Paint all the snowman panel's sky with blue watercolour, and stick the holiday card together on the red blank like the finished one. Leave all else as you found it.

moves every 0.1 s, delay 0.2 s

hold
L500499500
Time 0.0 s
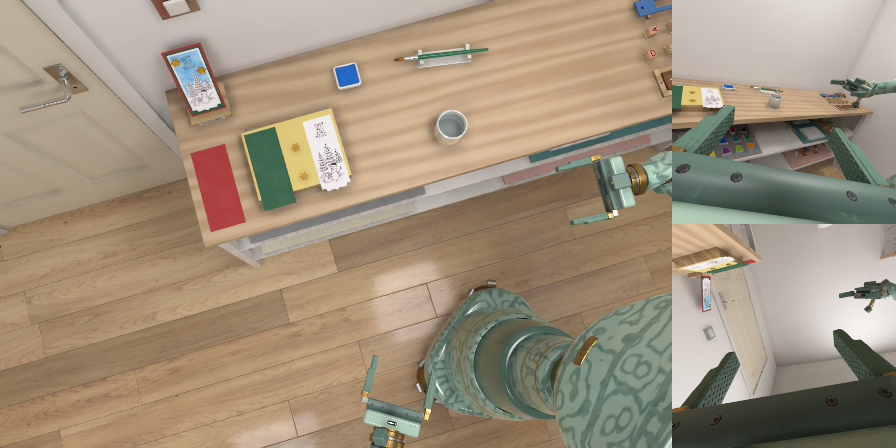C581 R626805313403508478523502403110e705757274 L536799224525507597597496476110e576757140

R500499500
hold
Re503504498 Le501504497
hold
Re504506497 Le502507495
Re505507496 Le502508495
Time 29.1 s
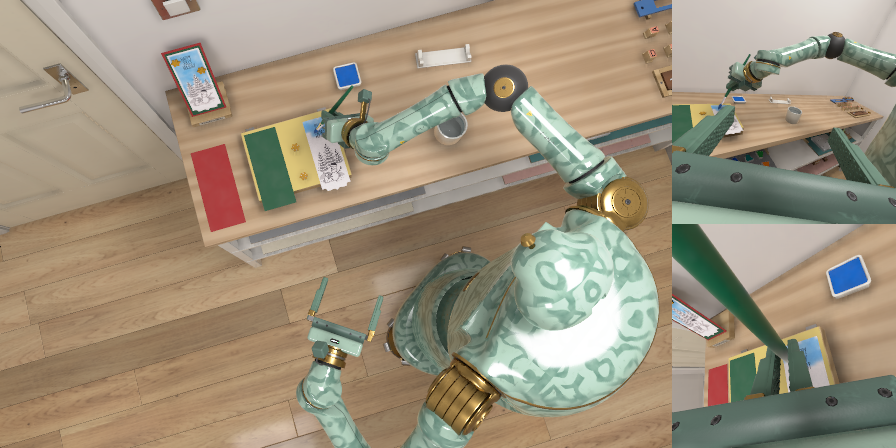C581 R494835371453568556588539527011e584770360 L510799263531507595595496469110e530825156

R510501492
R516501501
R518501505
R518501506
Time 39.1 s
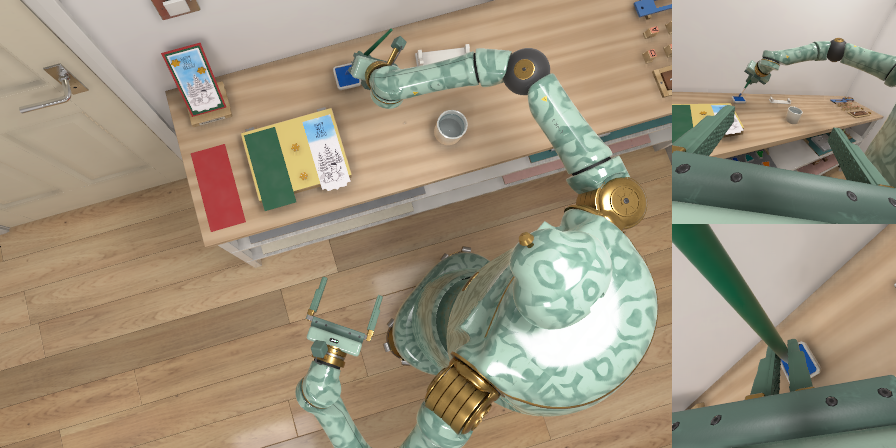C581 R517837411476570568592539493011e597771370 L510799263531507595595496469110e530825156

R483489458500491500500e494492495
R482493456500491500500
R483495455500490500500
R482495455500490500500
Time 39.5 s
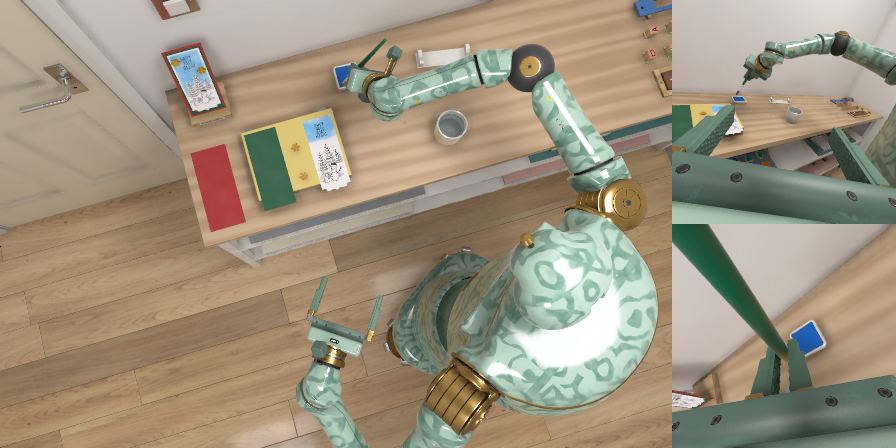C581 R512829397469569565592539503011e596765369 L510799263531507595595496469110e530825156

R482497455500490500500
R482499456500490500500
R483500458500491500500
R486500466499493500500
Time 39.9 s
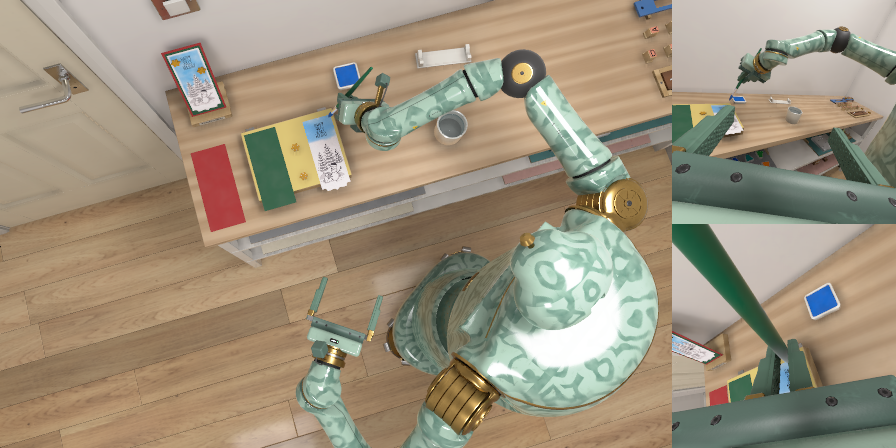C581 R504828377459569560591539516011e591763364 L510799263531507595595496469110e530825156

R491500476499495500500
R496500488500497500500
hold
R500500500
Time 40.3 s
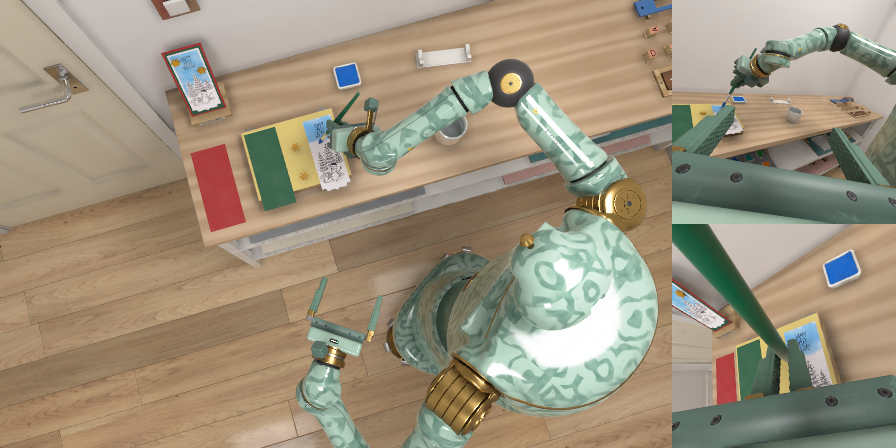C581 R498828362453570554588539526011e585763360 L510799263531507595595496469110e530825156

hold
R499500501
R495504504
R491509507501501500500
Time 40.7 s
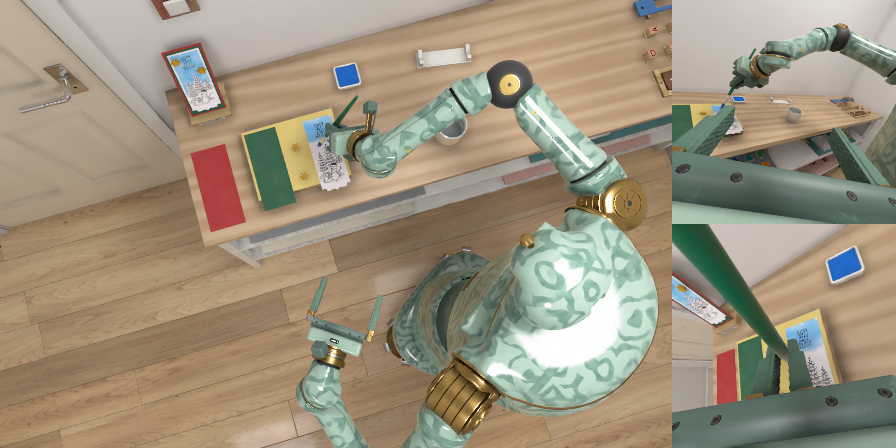C581 R498828361453570554588539527011e585763359 L510799263531507595595496469110e530825156

R491513508
R492514506501500501500
R495512503501500501500
R499508502
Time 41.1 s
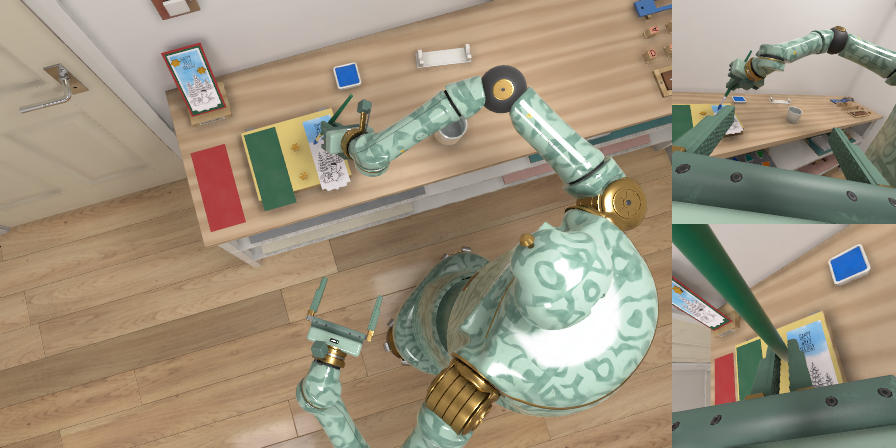C581 R494832363454569555588539526011e583766358 L510799263531507595595496469110e530825156

R501505500
hold
hold
R500502500
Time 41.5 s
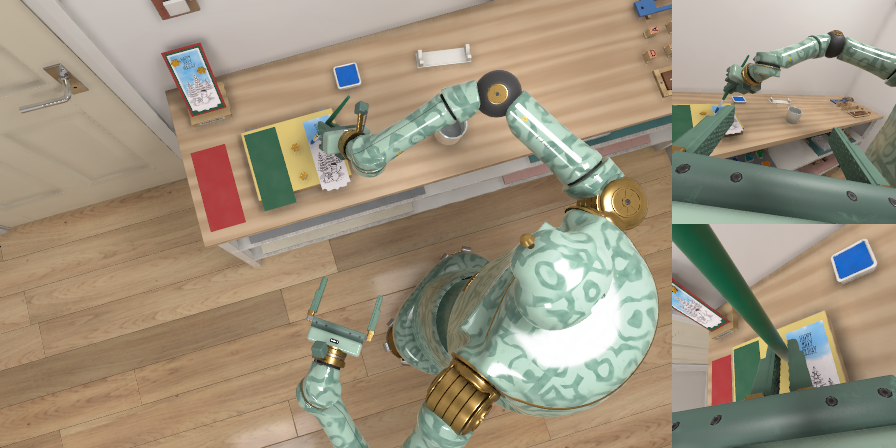C581 R493835364452568556588540527011e582769357 L510799263531507595595496469110e530825156

hold
R500501500
R502500500
R508500502
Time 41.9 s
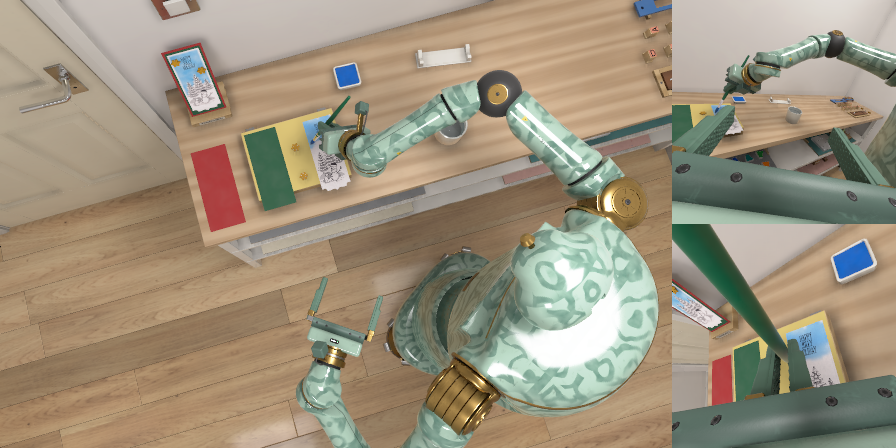C581 R493835364453568556588540526011e582769357 L510799263531507595595496469110e530825156

R515501504
R519501505
R519501505
R518500505
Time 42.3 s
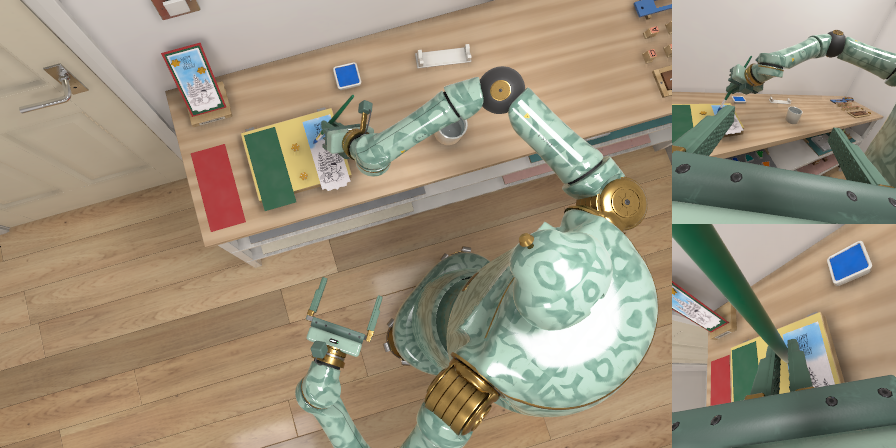C581 R496835365452568556588540527011e584768360 L510799263531507595595496469110e530825156

R519500506
R519500506
R518500503
R513500495
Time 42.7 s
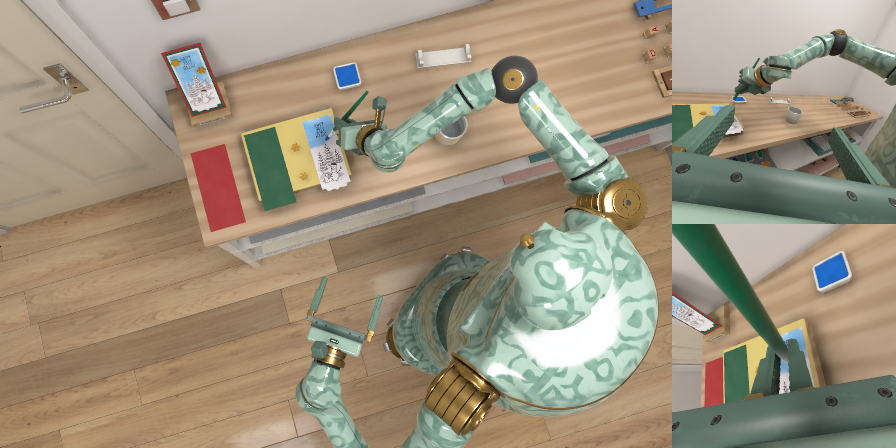C581 R504835367452568556588540527011e590766364 L510799263531507595595496469110e530825156

R507500487
R499500487
R492501492
R489501496
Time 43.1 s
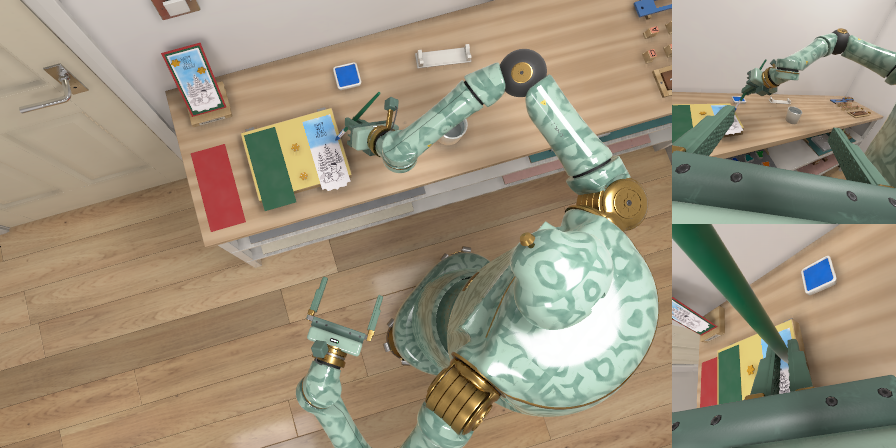C581 R510835366453568556588540527011e592764366 L510799263531507595595496469110e530825156

R490501495
R496500490
R503500486
R508501491
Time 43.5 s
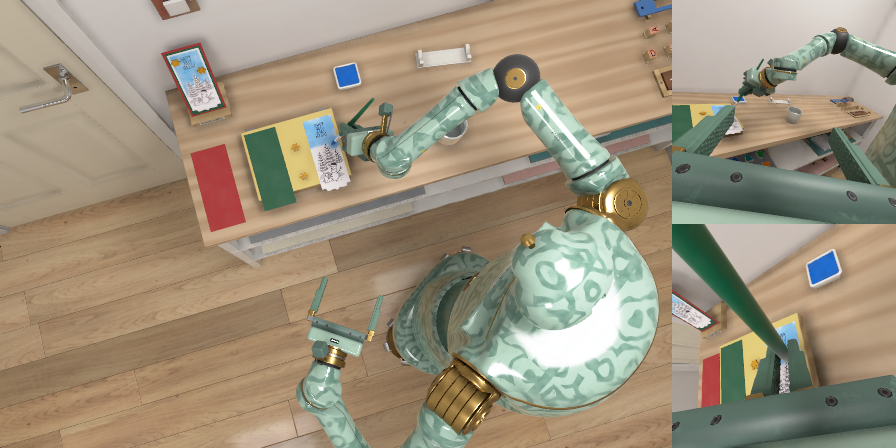C581 R506835363453568556588539526011e589765363 L510799263531507595595496469110e530825156

R511501498
R511501502
R510501502
R507501498
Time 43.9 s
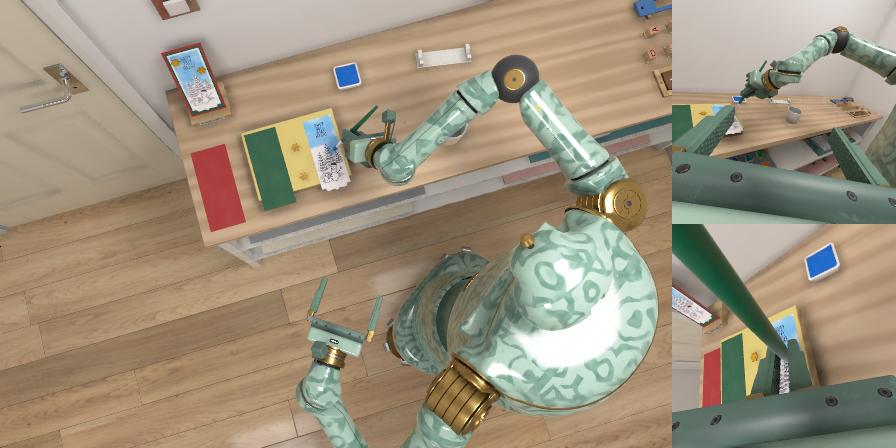C581 R509835360452568556588540527011e589764363 L510799263531507595595496469110e530825156

R504500495
R502498495
R498496497
R489496498
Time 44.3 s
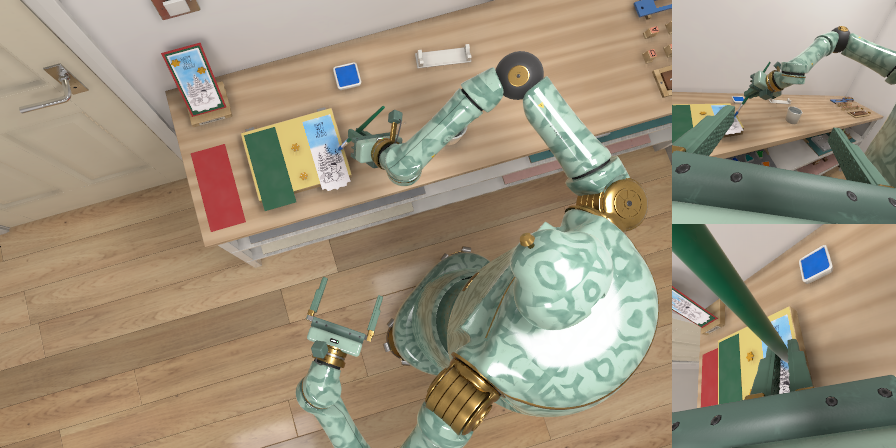C581 R512835359452568556588540526011e590763364 L510799263531507595595496469110e530825156

R480498497
R476499495
R478500495
R486502497
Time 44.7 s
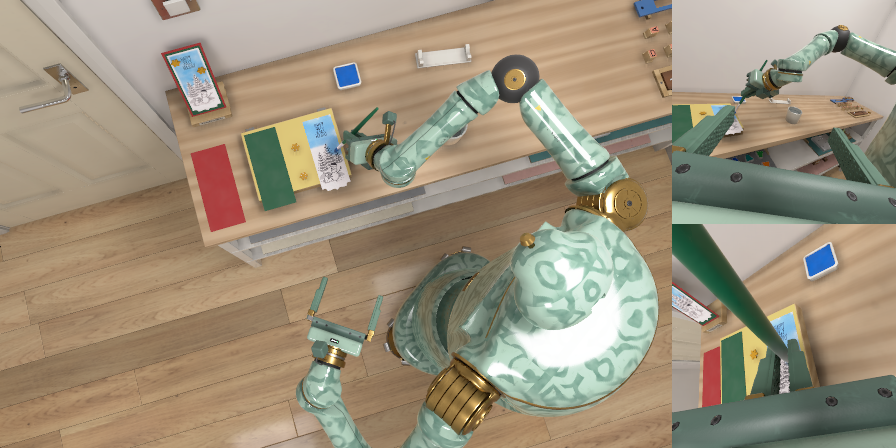C581 R507834358453569556588539526011e587763362 L510799263531507595595496469110e530825156

R496504499
R500502500
R501501501
R500500505
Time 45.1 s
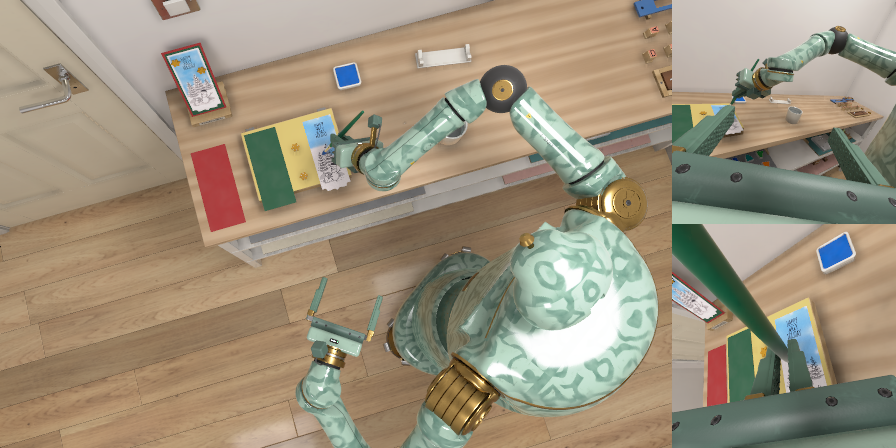C581 R501835356453568556588539526011e583765358 L510799263531507595595496469110e530825156

R500500510
R500500513
R499500512
R493501506
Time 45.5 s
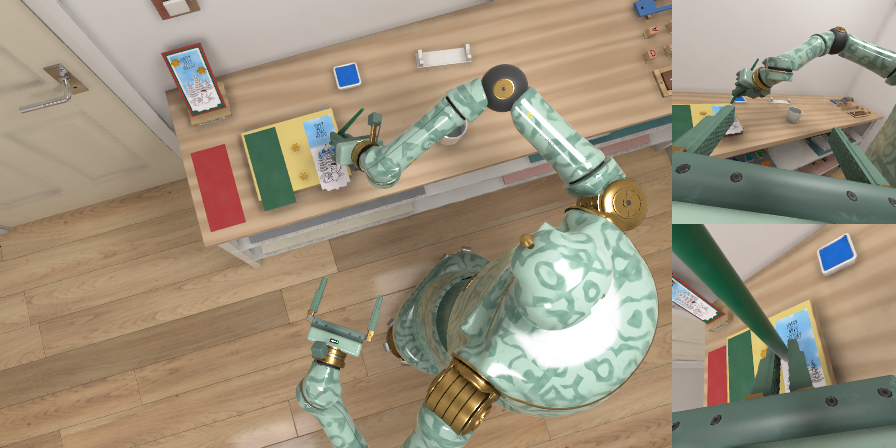C581 R501835358453568556588539527011e584766359 L510799263531507595595496469110e530825156

R488501499
R485501496
R486501494
R493501489
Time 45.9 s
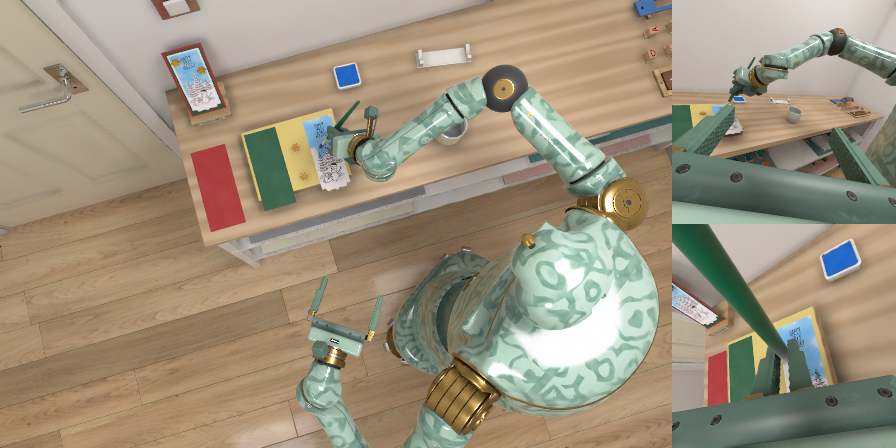C581 R498835361453568556588539526011e583767359 L510798263531507595595496469110e530825156

R500501484
R504501481
R505501480e496500496
R505500479
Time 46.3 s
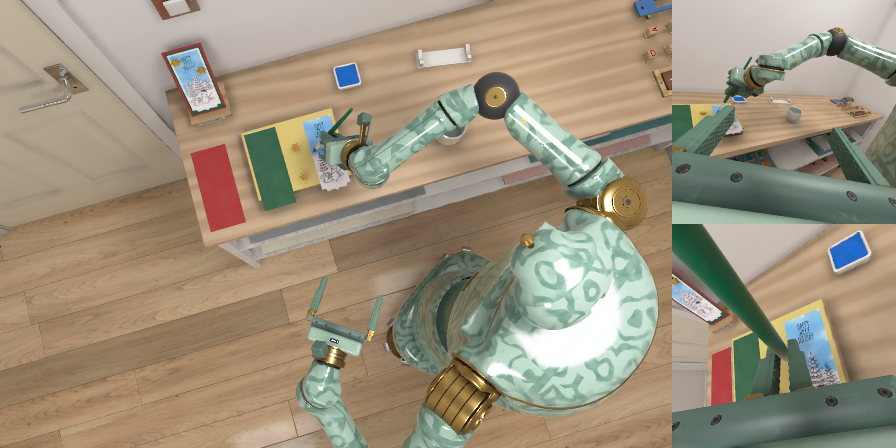C581 R495835357453568557588539526011e580767355 L510799263531507595595496469110e530825156

R505500480
R503500488e496496495
R501499496e497495496
R500493499e499490497
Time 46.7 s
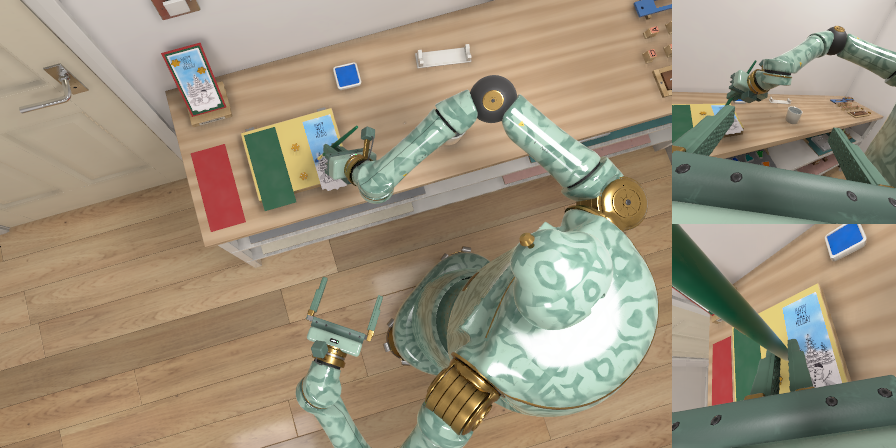C581 R497835349453568556588539527011e578766353 L510799263531507595595496469110e530825156

R500486501e501487498
R498479505
R497476509
R496481510
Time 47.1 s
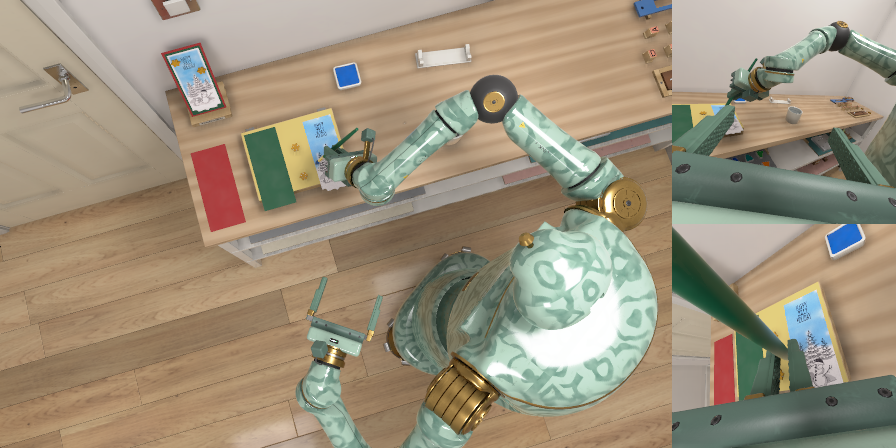C581 R497832348453568556588539527011e578762352 L510799263531507595595496469110e530825156

R495486509
R497493505
hold
hold
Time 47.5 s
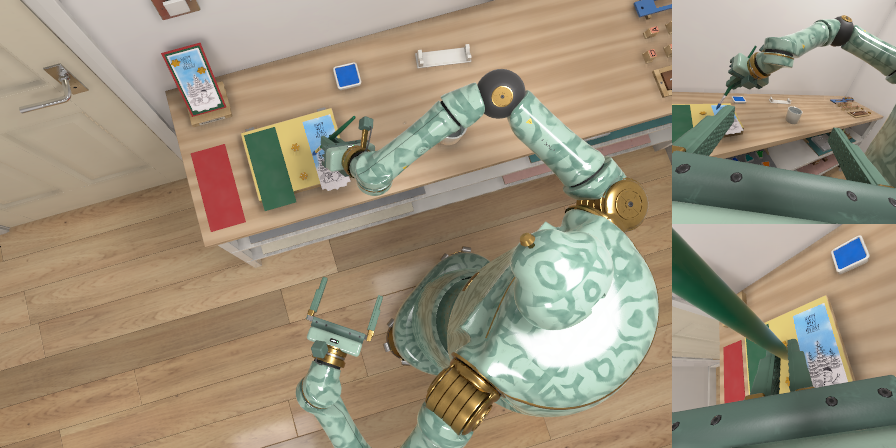C581 R495824352453569556588539526011e580758353 L510799263531507595595496469110e530825156

R511500512495503502500
R522501524489507505500
R530502532485509507500
R533503535483511507500
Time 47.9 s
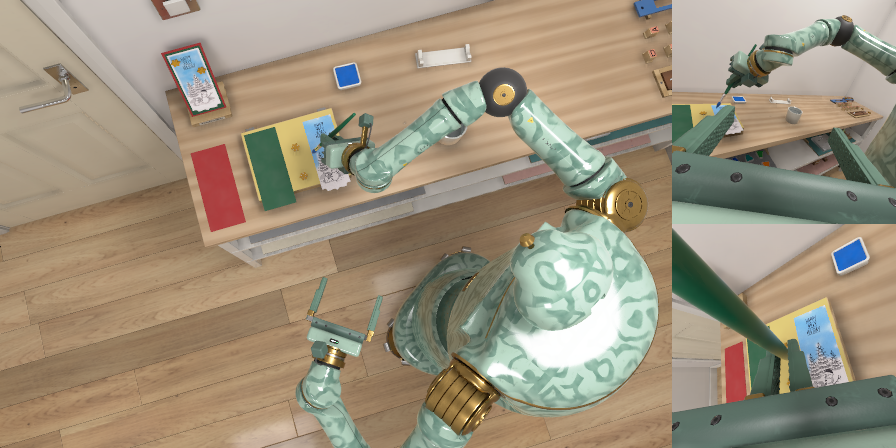C581 R496824354453569555588541524011e582758355 L510799263531507595595496469110e530825156

R535504536481511508500
R535505536481511508500
R536506536481512508500
R536507535481512508500
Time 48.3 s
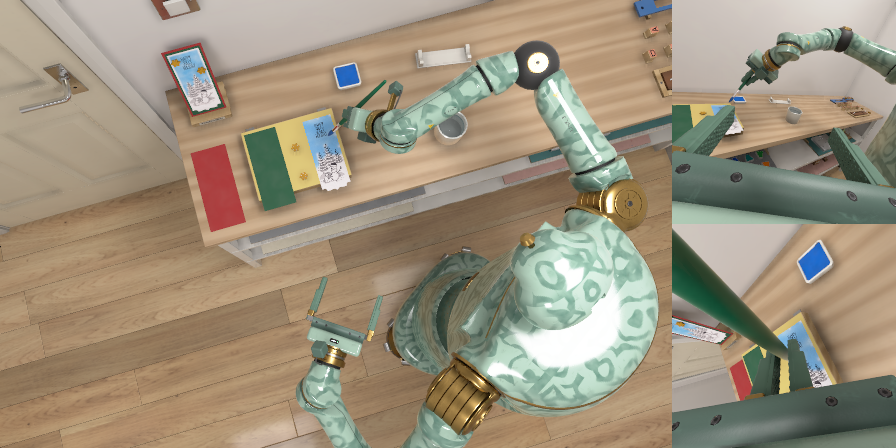C581 R510825369453577543585553498011e601762371 L510799263531507595595496469110e530825156

R536509533481511508500
R537510533481511508500
R537511532481512508500
R537511531480512508500
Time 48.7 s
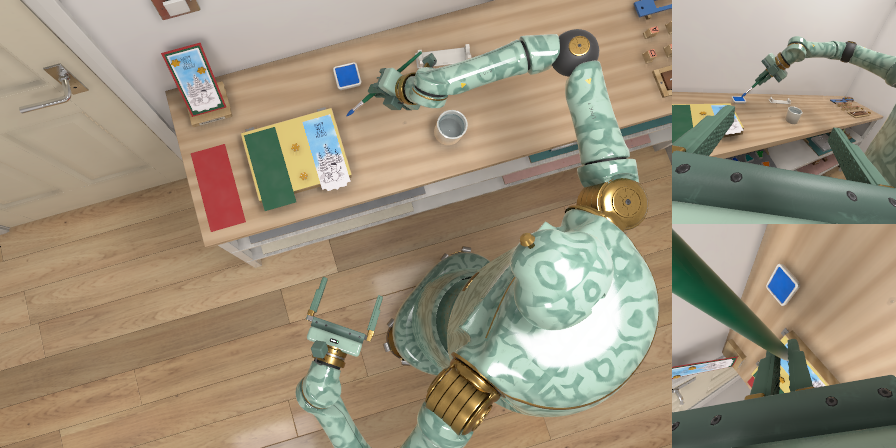C581 R526829385450582528575557467011e624770379 L510799263531507595595496469110e530825156

R537512530480512509500
R537513529480513509500
R537514529479513509500
R537515528478513509500
